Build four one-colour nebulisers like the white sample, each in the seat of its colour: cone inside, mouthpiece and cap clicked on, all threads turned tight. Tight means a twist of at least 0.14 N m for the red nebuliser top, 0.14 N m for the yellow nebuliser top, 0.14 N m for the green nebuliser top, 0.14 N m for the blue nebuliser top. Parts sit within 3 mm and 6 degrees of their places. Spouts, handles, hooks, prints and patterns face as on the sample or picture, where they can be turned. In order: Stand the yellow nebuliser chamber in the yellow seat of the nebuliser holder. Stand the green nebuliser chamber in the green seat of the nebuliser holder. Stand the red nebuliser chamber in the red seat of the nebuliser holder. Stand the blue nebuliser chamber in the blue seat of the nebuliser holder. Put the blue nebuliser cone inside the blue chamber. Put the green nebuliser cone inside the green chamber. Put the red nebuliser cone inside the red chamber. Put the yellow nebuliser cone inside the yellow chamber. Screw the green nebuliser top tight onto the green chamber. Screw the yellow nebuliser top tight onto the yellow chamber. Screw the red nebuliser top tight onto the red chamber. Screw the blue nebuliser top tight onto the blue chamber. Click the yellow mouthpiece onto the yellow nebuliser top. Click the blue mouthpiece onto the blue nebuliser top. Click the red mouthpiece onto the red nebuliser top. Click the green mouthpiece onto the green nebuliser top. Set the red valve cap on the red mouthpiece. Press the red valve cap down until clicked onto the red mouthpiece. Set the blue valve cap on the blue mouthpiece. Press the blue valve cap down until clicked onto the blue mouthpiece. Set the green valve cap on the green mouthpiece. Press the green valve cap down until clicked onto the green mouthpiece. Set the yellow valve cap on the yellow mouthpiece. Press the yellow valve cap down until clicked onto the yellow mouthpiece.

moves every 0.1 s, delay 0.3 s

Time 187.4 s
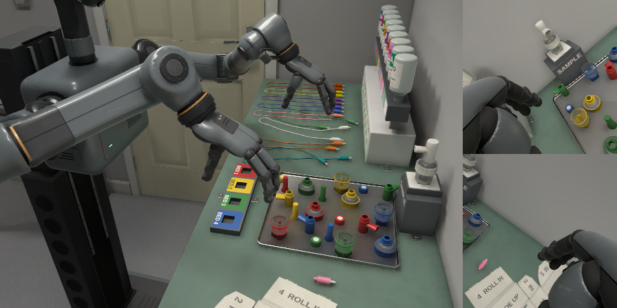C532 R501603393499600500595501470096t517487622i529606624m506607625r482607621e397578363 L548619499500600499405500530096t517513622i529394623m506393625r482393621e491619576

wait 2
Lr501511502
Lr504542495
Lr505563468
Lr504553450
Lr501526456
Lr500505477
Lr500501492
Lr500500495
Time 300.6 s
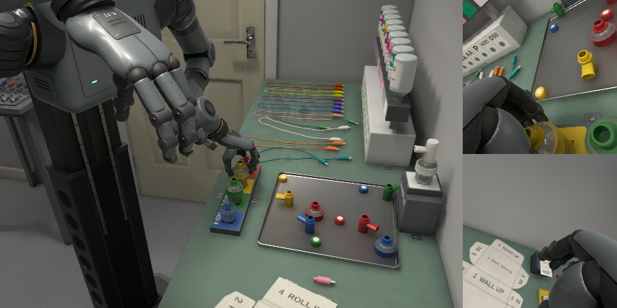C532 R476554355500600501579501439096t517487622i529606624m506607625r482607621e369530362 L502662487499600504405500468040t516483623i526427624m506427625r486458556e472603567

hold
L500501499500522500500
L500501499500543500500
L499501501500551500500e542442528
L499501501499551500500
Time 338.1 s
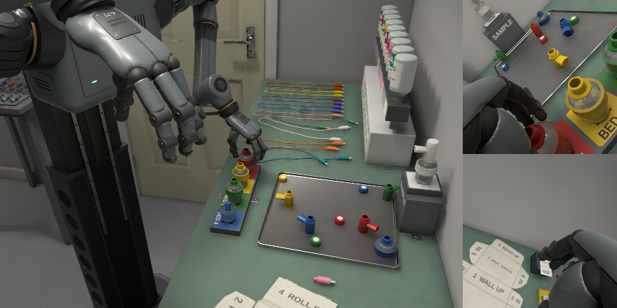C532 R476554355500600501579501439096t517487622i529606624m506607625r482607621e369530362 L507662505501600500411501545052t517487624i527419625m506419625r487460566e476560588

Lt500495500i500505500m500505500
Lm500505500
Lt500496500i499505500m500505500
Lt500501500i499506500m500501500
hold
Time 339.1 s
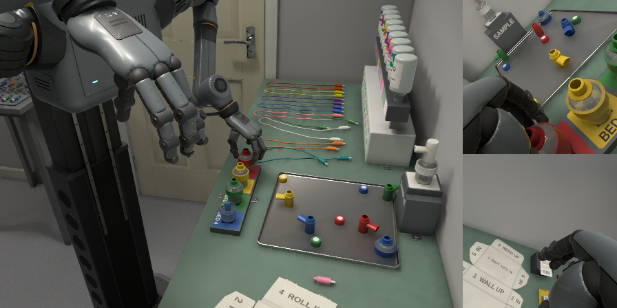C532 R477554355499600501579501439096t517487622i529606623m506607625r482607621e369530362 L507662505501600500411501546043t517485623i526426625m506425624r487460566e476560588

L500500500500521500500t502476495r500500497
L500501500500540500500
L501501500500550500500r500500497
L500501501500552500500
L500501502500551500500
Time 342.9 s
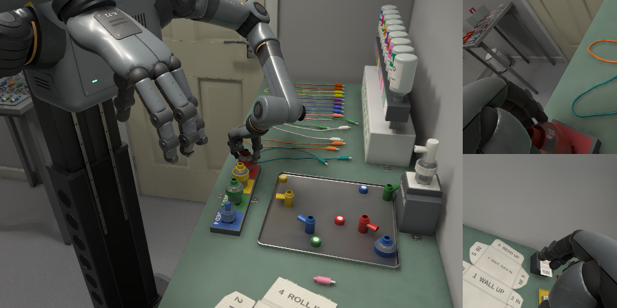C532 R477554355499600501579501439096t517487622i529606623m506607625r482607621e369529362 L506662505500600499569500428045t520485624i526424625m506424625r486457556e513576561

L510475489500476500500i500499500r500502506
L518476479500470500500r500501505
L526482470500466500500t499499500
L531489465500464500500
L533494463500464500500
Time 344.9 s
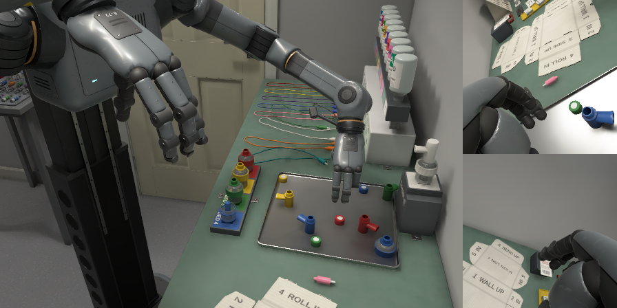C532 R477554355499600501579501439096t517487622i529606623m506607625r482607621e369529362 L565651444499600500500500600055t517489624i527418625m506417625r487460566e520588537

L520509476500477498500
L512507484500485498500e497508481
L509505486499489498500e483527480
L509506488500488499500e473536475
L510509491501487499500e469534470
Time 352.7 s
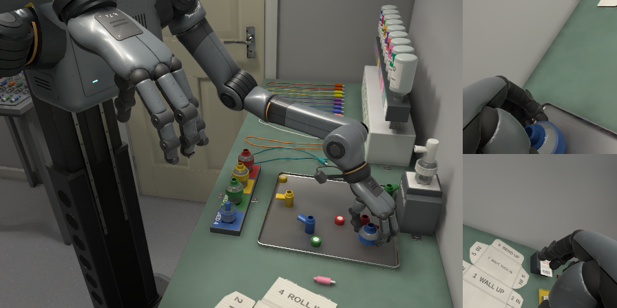C532 R477555355499600501579501439096t517487622i529606623m506607625r482607621e369529362 L571664426501600499430501571040t516482623i526425625m506426624r487459558e496614515

L443490518501508501500e458511524
L443492519500508501500r500499499e453509522
L444492519500508501500e450506519
L443493519500508501500
L443495520500507501500
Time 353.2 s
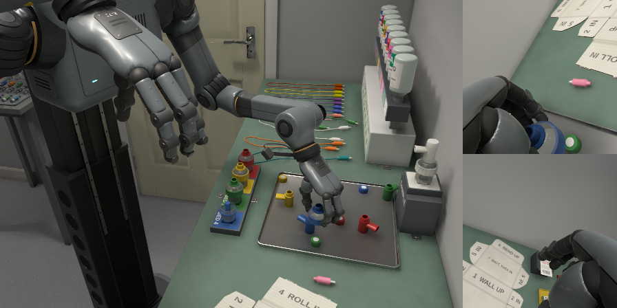C532 R477554355499600501579501439096t517487622i529606623m506607625r482607621e369529362 L544658435501600500440501580040t516482623i526425625m506426624r487458557e480619528

L443496520501508501500e457492526
L447498518501508501500e454490521
L451500516500507500500e462487522
L459502513500505500500e474486522
L470506510500504501500e480489515
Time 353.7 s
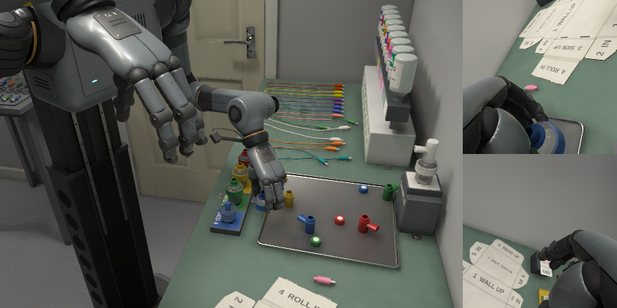C532 R477554355499600501579501439096t517487622i529606623m506607625r482607621e369529362 L510654446501600500453501588040t516482623i526425625m506426624r486457556e449617542

L483506506500503501500e484493506
L494503502e492497500
L499501500
hold
hold
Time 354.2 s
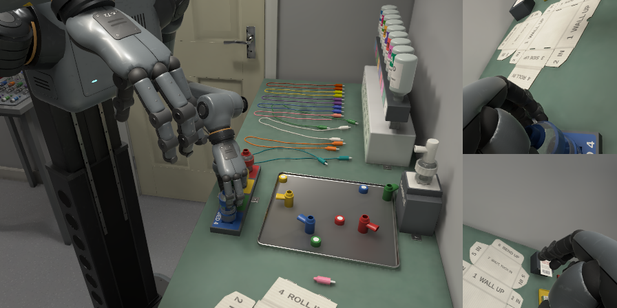C532 R476554355499600501579501439096t517487622i529606623m506607625r482607621e369529362 L493656450501600499460501592040t516482623i526425625m506426624r486457556e439612549

L500504501499500502500
L501508501498500502500
L501508501
L500507501
L500504500
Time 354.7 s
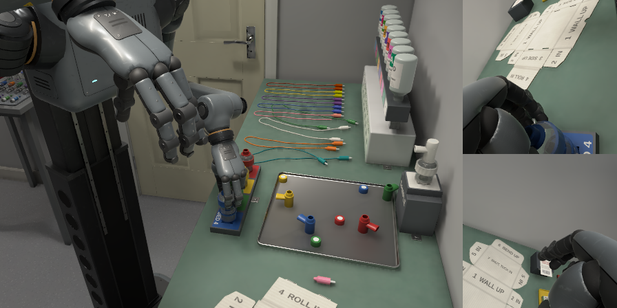C532 R477554355499600501579501439096t517487622i529606624m506607625r482607621e369529362 L493657450500600499460501592040t516482623i526425625m506426624r486457556e438612549

L500502500500500501500
hold
hold
hold
L499502500
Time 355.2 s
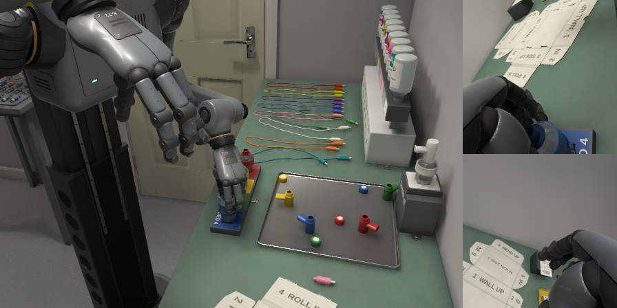C532 R477554355499600501579501439096t517487622i529606624m506607625r482607621e369529362 L493660451499600498460502592040t516482623i526425625m506426624r486457556e439612549

L499504500
L500505500
L500505500t503476495i499513497m500512497
hold
L500500500
hold
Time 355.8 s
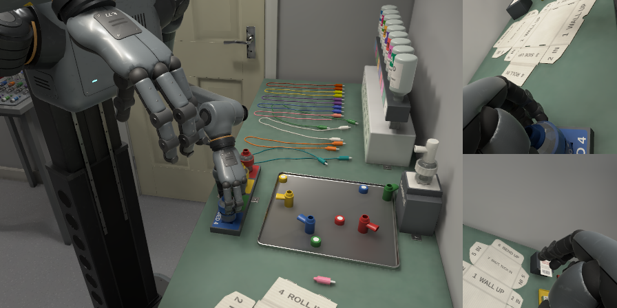C532 R477554355499600501579501439096t517487622i529606624m506607625r482607621e369529362 L493662450498600498460502592040t516482623i526426625m506426624r486457556e439612549

hold
hold
L500500501
hold
L500501500500512500500
L499501499500533500500
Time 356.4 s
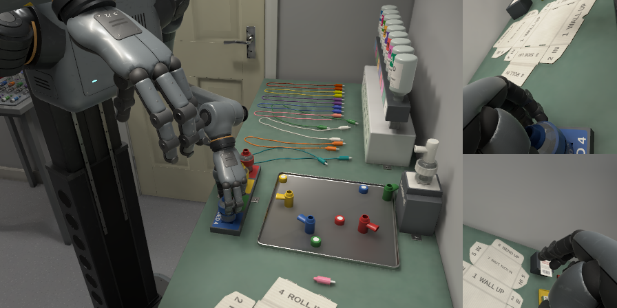C532 R477554355499600501579501439096t517487622i529606623m506607625r482607621e369529362 L493662450499600498460501592040t517483624i526426625m506426625r486457556e439612549

L500502500500547500500
L502502501500551500500
L501502501500552501500
L500502500500552501500
L500501500500553501500
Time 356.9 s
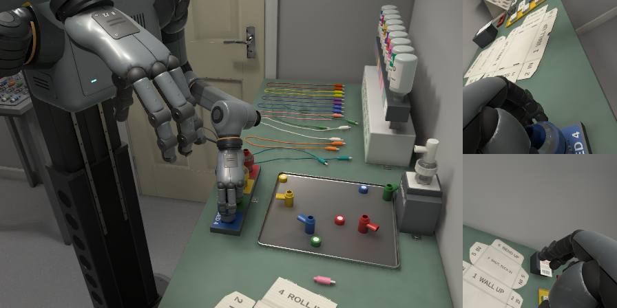C532 R477554355500600501579501439096t517487622i529606624m506607625r482607621e368529362 L493661450499600499511502599040t517483624i526426625m506426625r486457556e465613553

L500501500500553501500
L500502500500552501500e540496460
L500501500501552500500
L500501500501552500500
L499501500500553500500e534484457
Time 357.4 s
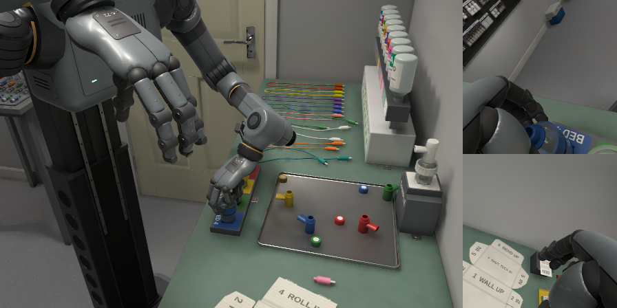C532 R476554355500600501579501439096t517487622i529606623m506607625r482607621e368529362 L493662450498600500589502546040t517483624i526426625m506426625r486457556e494611538

L500501500501541500500e530482467
L501501501501519500500
hold
hold
L500501500500500500500e503497499
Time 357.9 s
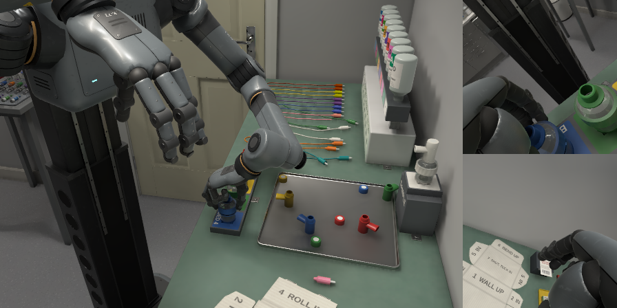C532 R477555355499600501579501439096t517487622i529606623m506607625r482607621e369529362 L492662450500600501594501466040t517483624i526426625m506427625r486457556e509605522

Le513488497
L500501500e522479496
Le525474494
L500501501e524472492
Le522471490
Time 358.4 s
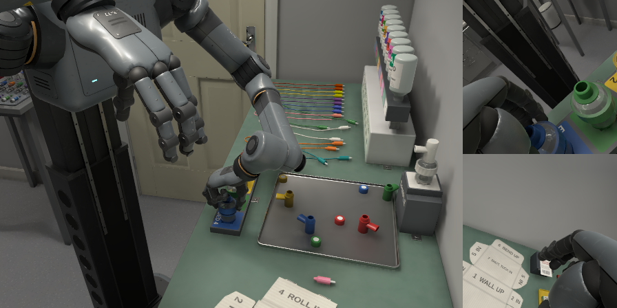C532 R477554355500600501579501439096t517487622i529606624m506607625r482607621e369529362 L492662450500600501592501462040t517483624i526426625m506427625r486457556e515599520

Le520471488
Le517471487
Le515470485
Le514469484
Le511472483
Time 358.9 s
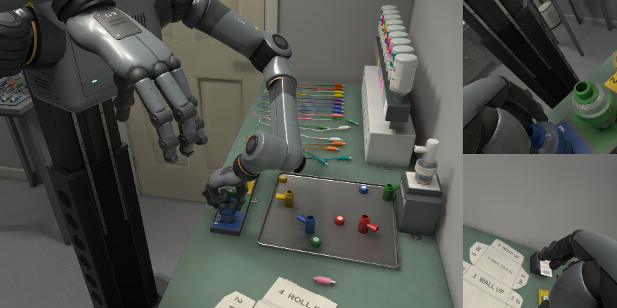C532 R476554355499600501579501439096t517487622i529606623m506607625r482607621e369529362 L492662450500600501592500462040t517483624i526426625m506427625r486457556e525587516

Le509472482
L500501501500500501500t501475495e507472481
Le505472480
Le503473480
Lt501480496i499510498m500509497e500476478
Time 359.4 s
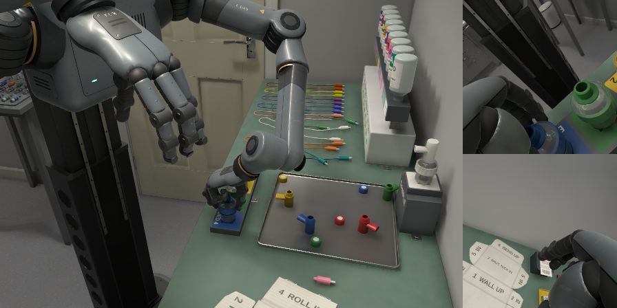C532 R476554355499600501579501439096t517487622i529606623m506607625r482607621e369529362 L492662450500600501592501462040t517483624i526426625m506427625r486457556e533567506

L500501500500498500500t501492499i500504499m500504499
L500500500500495500500t501500500i500499500m500499500
L500499501500489500500t501501500i500499500
L500497501499483500500t500502500i500498500m500499500
L500497501499469500500t500502500i500498500m500498500
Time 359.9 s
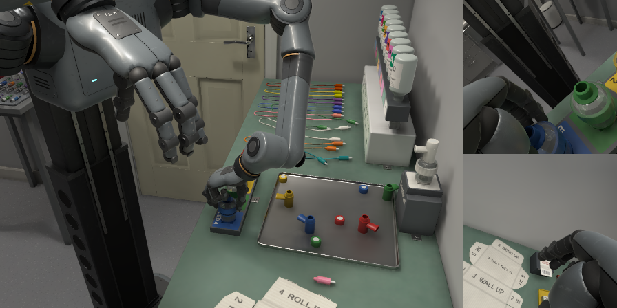C532 R476554355500600501579501439096t517487622i529606623m506607625r482607621e368529362 L492662450500600502593501464041t516483624i526425624m506426625r486457556e534558499

L499498501499456500500t500504500i500495500m500494500r500500501
L499498501499449500500m500494500r500501505
L500498501500448500500t501502500i500497500m500496500r500503506
L500498501500448500500t501500500m500499500r500502507
L499498500499447500500r500501505
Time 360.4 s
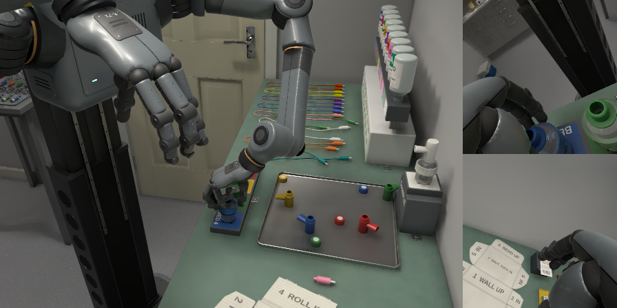C532 R477555355499600501579501439096t517487622i529606623m506607625r482607621e368529362 L493661450500600500598500519050t516487624i526421625m506421625r486458557e536556517

L498497499499447500500r500500504
L499497498499448500500e502485494
L500498498499448500500e500503501
L500500501500448499500r500500501e495529518
L500500503501448499500e492542519
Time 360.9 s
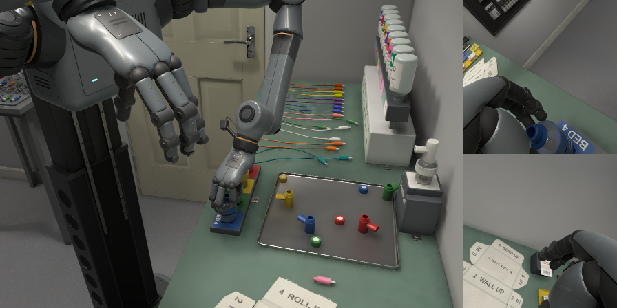C532 R477554355499600501579501439096t517487622i529606623m506607625r482607621e369529362 L493660451499600500546501589052t517488624i527419625m506418625r487460565e535551526

L500501504501448499500
L499501502501448499500
L499501500501448499500e487548481
L498500499501448498500
L498501499501449498500e478550480
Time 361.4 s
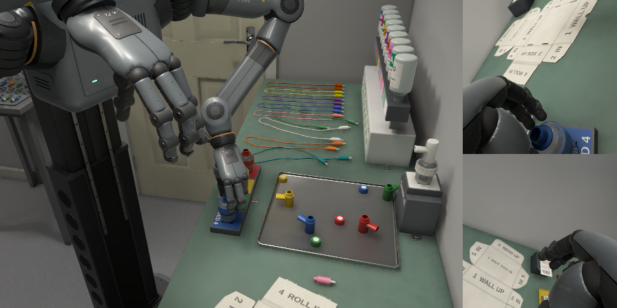C532 R477554355499600500579501439096t517487622i529606623m506607625r482607621e369529362 L493660451499600499443500582052t517488624i527419625m506419625r487460567e531569529

L498505500500460499500
L499508500500474499500
L499506500500487499500
L499503499
L500501499
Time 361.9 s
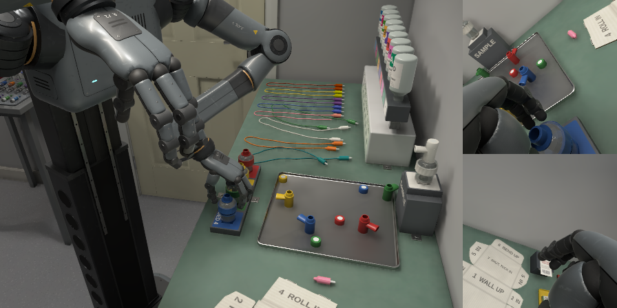C532 R477555355499600501579501439096t517487622i529606623m506607625r482607621e369529362 L493661451500600500401500515052t517488624i527419625m506419625r487460567e523588522

hold
Lt500498500i500502500m500503500
Lt500495500i500505500m500505500
Lm500505500
Lt500495500i500505500m500505500
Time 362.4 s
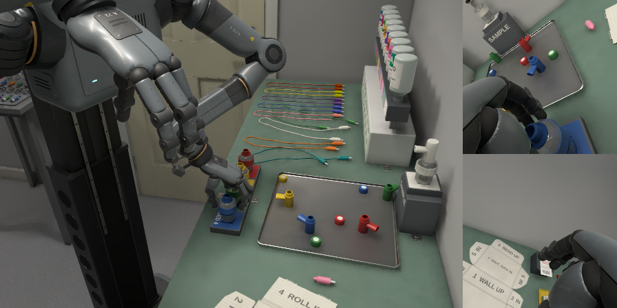C532 R477554355499600501579501439096t517487622i529606624m506607625r482607621e369529362 L493662451501600500400501503052t517488624i527419625m506419625r487460567e521592521

Lt500501500i500499500m500505500
Lm500505500
Lm500505500
Lt500499500i500501500m500501500
Lt500489499i500505500m500503499r500500499
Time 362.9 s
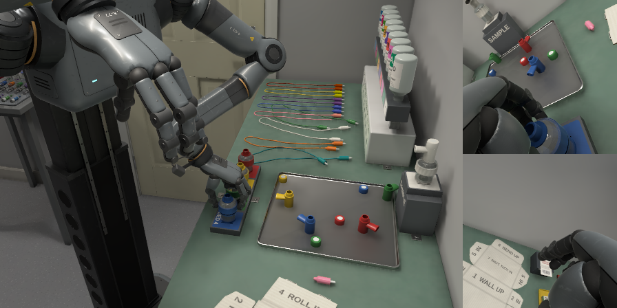C532 R477554355499600501579501439096t517487622i529606624m506607625r482607621e369529362 L493662451501600500400501503044t517485624i526422625m506426625r487460567e521592521

Lt501480497i499509499m500507497r500500497
L500500500500501500500t502474495i499511498m500511496
L499500499500507500500t502477495i499511498r500500497e505493499
L499499499500513500500i499512498m500512496r500500497
L500499499500516501500t501483497i499510499m500509498r500500497
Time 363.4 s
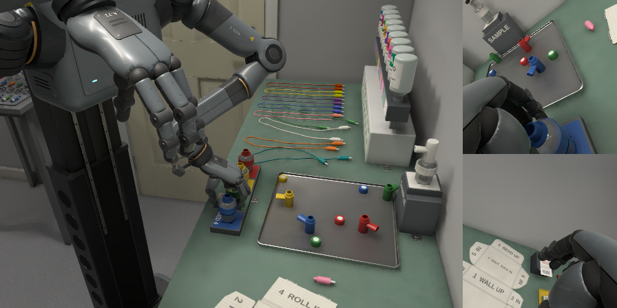C532 R477554355499600501579501439096t517487622i529606623m506607625r482607621e369529362 L493662451501600500400501504040t517483624i526424625m506428625r487460565e521592521

L500499499499517501500r500500497
L499499498499518500500r500500497e510484503
L498499498500519500500
L499499498500530501500r500499498e514471508
L500500499500544501500
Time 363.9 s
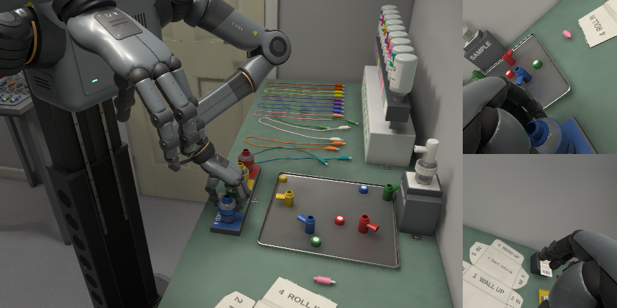C532 R477554355499600501579501439096t517487622i529606623m506607625r482607621e369529362 L493662450501600500404501530040t517483624i526424625m506429625r487460560e526585522

L500500501500550501500t502482497i499510498m500510497r500499498e515455515
L499500501499551501500t502479496i499511498m500511497r500499499
L499500500499551501500t502477495i499513497m500512496r500499499e509459509
L499500501500551501500t502476494r500499499
L500500500501551501500r500499499
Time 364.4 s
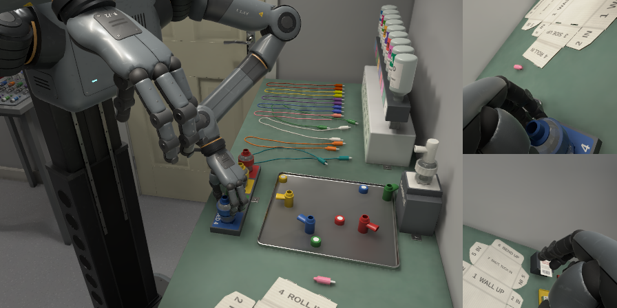C532 R477555355499600501579501439096t517487622i529606624m506607625r482607621e369529362 L492662450501600500440501580039t517483624i526424625m506429625r487459558e532570527

L500500500501552501500
L500500501500551501500
L501500501500551501500
L501500500501551501500
L500500500501551500500e501504466
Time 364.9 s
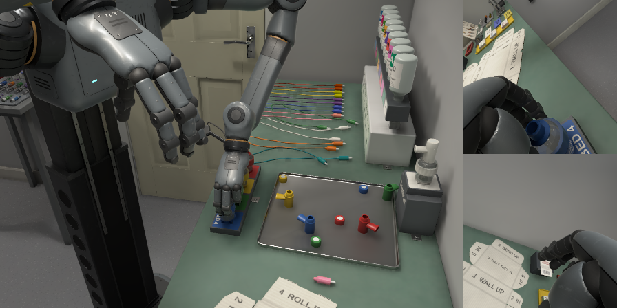C532 R477554355499600501579501439096t517487622i529606624m506607625r482607621e369529362 L492662450501600499533500594039t517483623i526424625m506429624r486457556e535553527

L500500500501551500500
L501500500501550500500
L500500500501550500500
L500500500501548500500
L500499500501531500500
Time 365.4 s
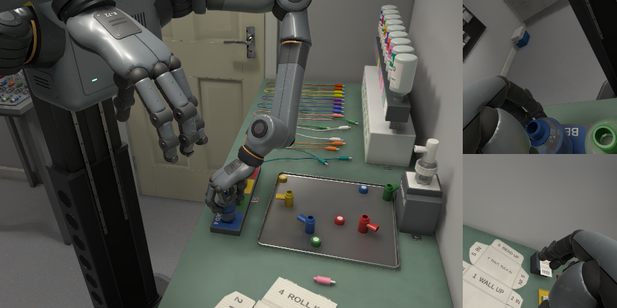C532 R477554355499600501579501439096t517487622i529606623m506607625r482607621e368529362 L492662450501600498599500516039t517482623i526424625m506429624r486457556e536554508

L501499500501511500500
hold
hold
hold
L500500500500500499500
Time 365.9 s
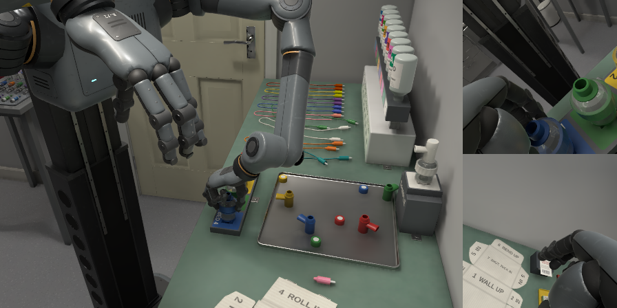C532 R476555355500600501579501439096t517487622i529606623m506607625r482607621e368529362 L492662450500600499592500460039t517482623i526424625m506429624r486457556e534555496

Lt501481496i499510498m500509497
L500500500500498500500t500493499i500504499m500504499
L500500500500495500500t500501500i500499500m500499500
L500498501500490500500t500501500i500499500m500499500
L501496501500483500500t500501500i500498500m500498500
